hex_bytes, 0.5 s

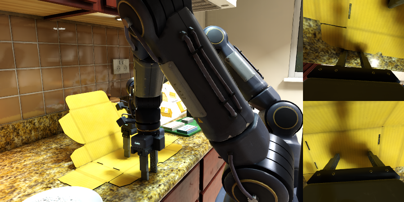R -62 326 799, -4 100 3, 58 0 82, 90. L -13 329 631, 0 100 0, 51 0 86, 39. Base. Camera 341, 0 19 98, 100 2 0

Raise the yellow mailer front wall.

8008008008008008002F28257EE7D070682E883A46800800800
